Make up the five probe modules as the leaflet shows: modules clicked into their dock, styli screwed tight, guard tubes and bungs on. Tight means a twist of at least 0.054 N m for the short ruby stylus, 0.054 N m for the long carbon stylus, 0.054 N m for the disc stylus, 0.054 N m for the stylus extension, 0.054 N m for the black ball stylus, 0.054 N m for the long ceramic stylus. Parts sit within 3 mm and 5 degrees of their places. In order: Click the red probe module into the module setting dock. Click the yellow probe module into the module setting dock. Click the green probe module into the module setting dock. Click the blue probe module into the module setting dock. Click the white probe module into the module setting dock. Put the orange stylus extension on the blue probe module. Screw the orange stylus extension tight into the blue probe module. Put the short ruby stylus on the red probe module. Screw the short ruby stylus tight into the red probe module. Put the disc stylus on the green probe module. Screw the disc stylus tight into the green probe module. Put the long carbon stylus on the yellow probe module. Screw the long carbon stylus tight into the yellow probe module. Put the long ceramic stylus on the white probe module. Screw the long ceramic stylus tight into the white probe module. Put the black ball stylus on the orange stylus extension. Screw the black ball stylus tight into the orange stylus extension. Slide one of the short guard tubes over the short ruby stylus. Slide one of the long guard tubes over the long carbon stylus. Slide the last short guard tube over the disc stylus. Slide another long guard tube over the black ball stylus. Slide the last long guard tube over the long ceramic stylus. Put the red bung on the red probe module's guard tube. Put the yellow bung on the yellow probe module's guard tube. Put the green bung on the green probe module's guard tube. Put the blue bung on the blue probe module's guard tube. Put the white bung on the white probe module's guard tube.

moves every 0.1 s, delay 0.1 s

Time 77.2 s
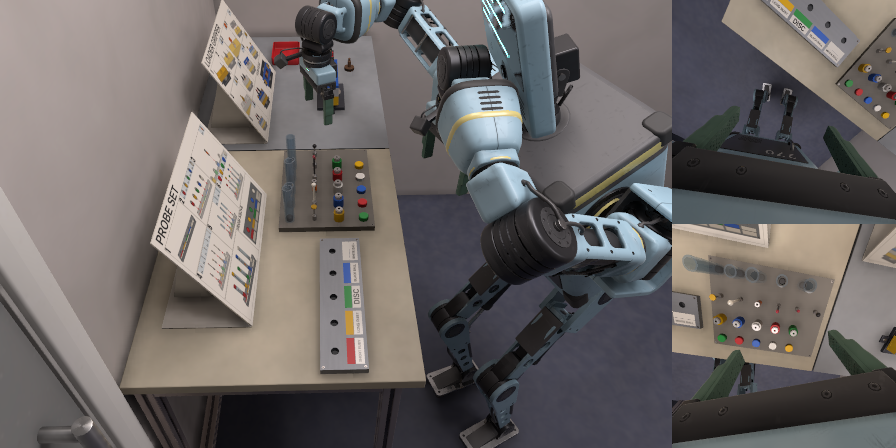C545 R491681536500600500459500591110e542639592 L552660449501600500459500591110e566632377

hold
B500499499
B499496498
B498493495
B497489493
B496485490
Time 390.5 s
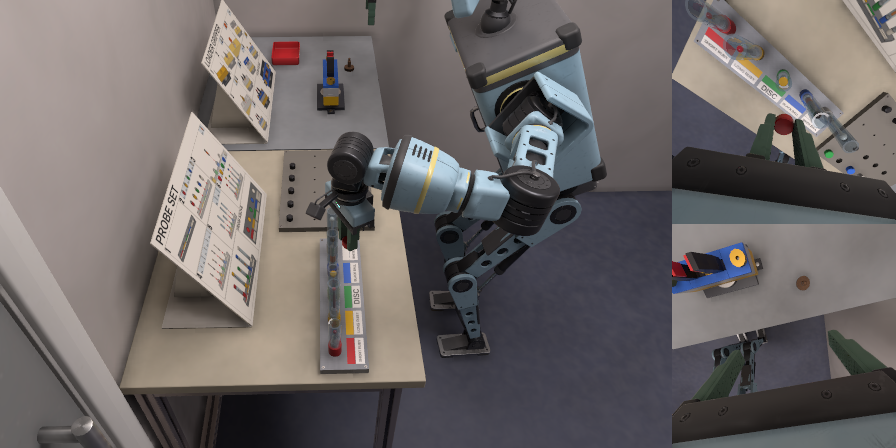C545 R529681673500600500498500600110e598639705 L506697433499600501448499585024e582655424

L490494446499489500500
L491495447499489500500
L491499448499489500500
L492510457499491500500
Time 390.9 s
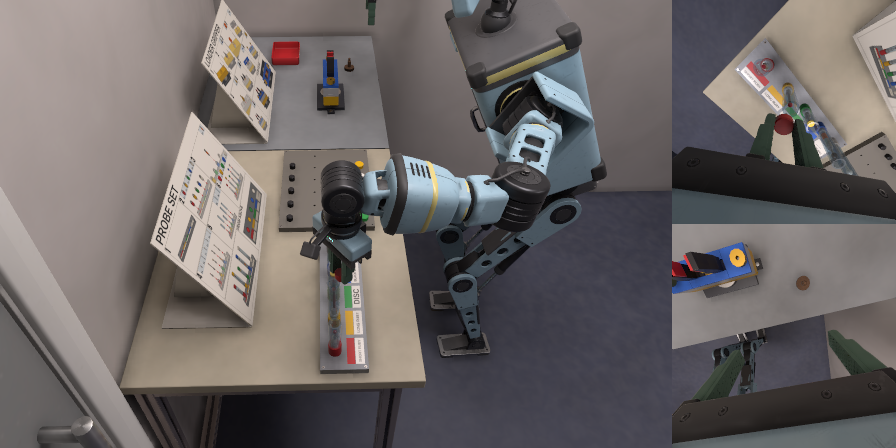C545 R529681673500600500498500600110e598639705 L502695410500600501434499576024e575654427

L493521469499494501500
L496525482499496501500
L498523493
L499514499
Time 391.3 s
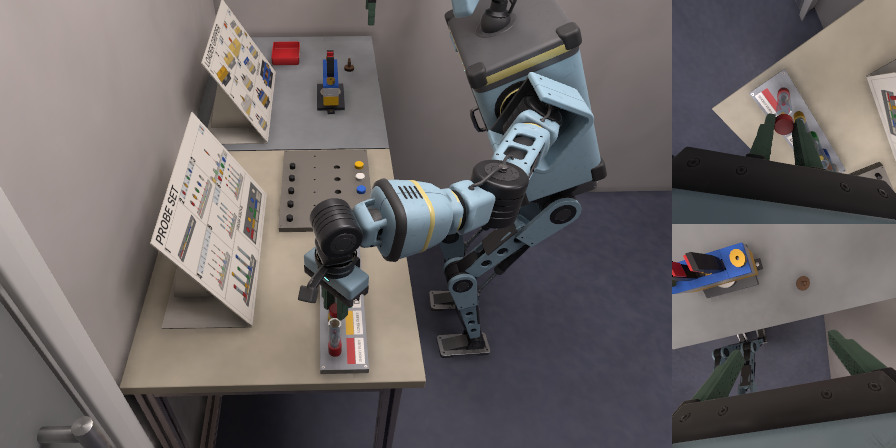C545 R529681673500600500498500600110e598639705 L500703398499600500428499569024e571657428

hold
hold
hold
L499503501
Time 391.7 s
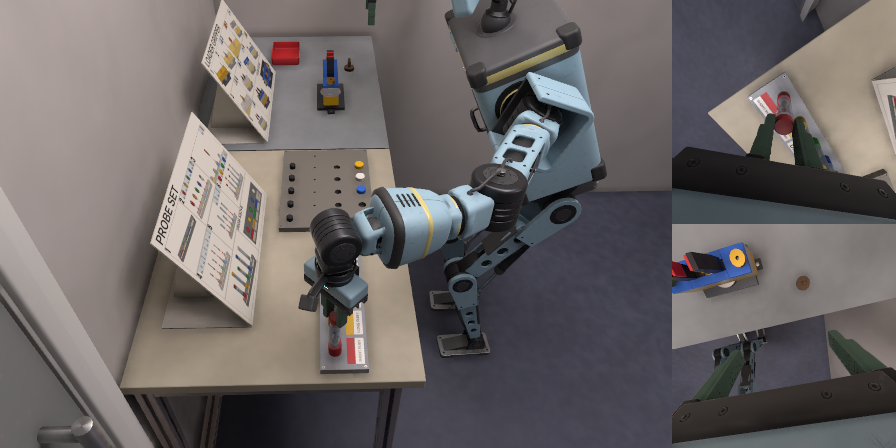C545 R529681673500600500498500600110e598639705 L500705398499600500428499570024e571657428

L499506501
L499508501
L500508500
L500505499
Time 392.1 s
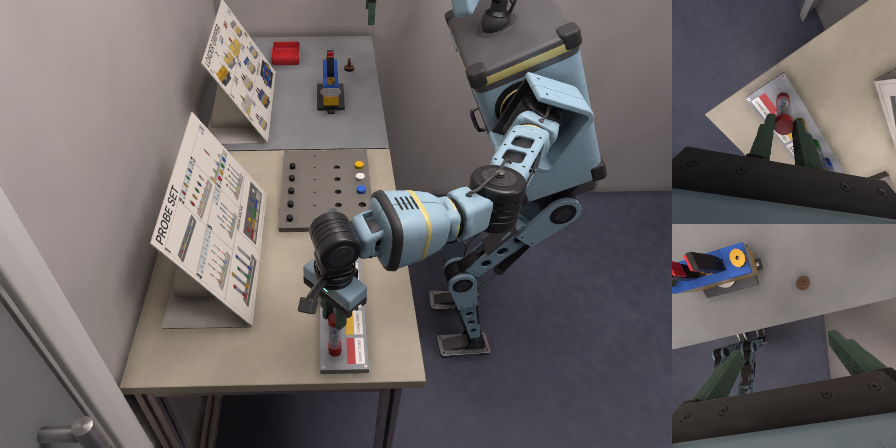C545 R529681673500600500498500600110e598639705 L499708398499600500428499570024e571658428

L500502499
hold
hold
L500501500500500499515
L500501500500500500513e499497501
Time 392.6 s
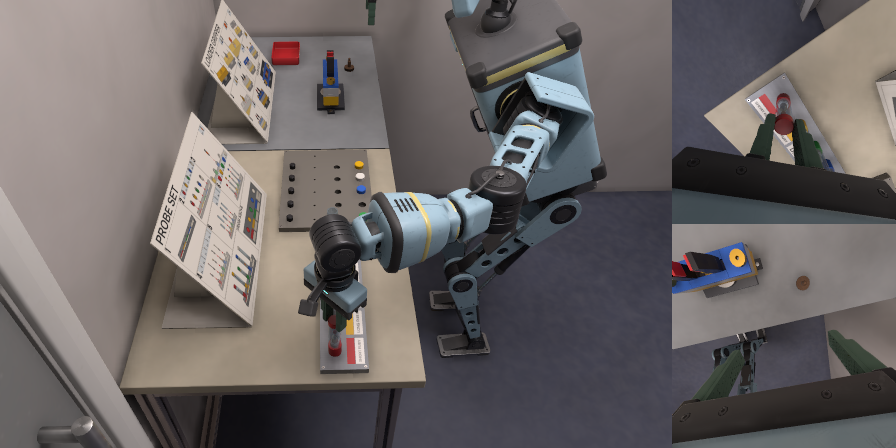C545 R529681673500600500498500600110e598639705 L500709398499600500428499570024e571659428

hold
hold
L500492501
L500479500
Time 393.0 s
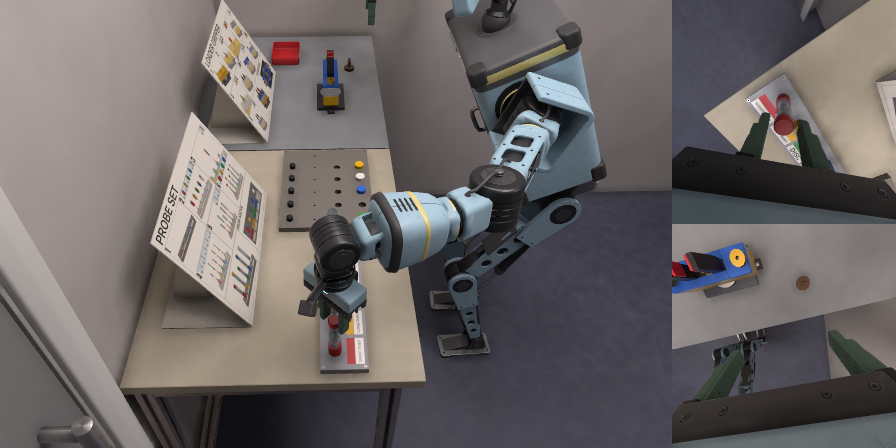C545 R529681673500600500498500600110e598638705 L500709398499600500428499570037e571657428

L500466506500501500500
L501458516500503500500
L503464530500505499500
L506482543500506499500
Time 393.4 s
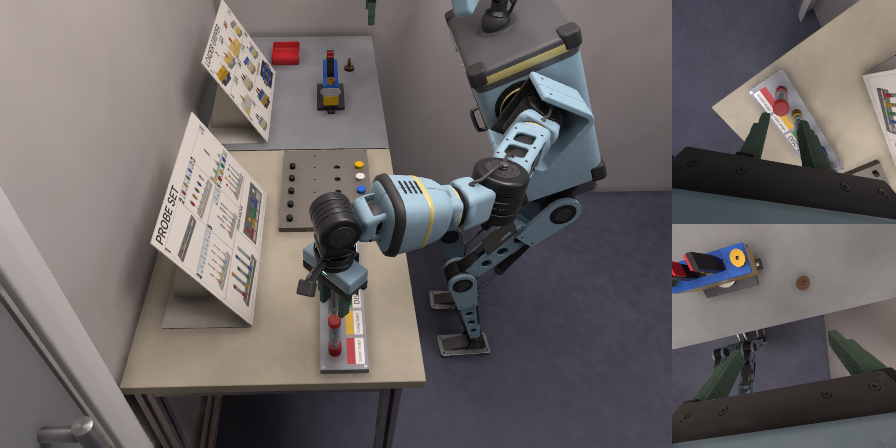C545 R529681673500600500498500600110e598638705 L500694403498600500430499572037e573652428

L506497552500507500500e518501491
L507505554500508500500e516501493
L506508555500509500500
L506509556501509500500
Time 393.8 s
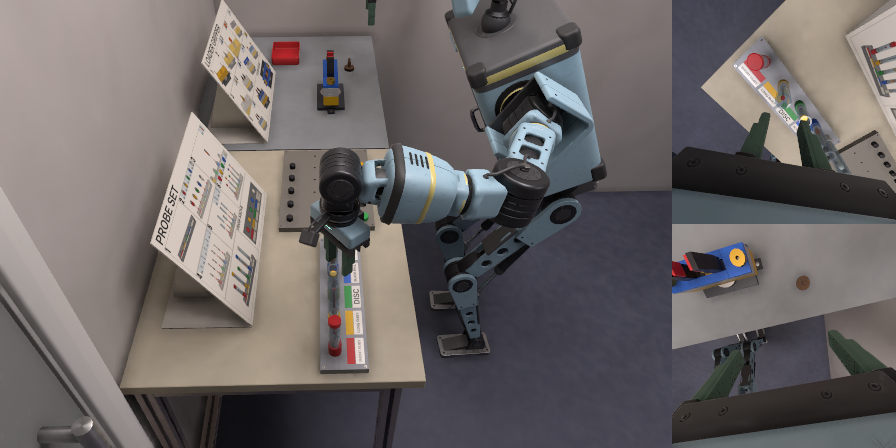C545 R529681673500600500498500600110e598639705 L503693425499600499439500579037e580653425

L506509556501508500500
L506509556501508499500
L506509556501509499500e492496504
L506509557501509500500e491494505
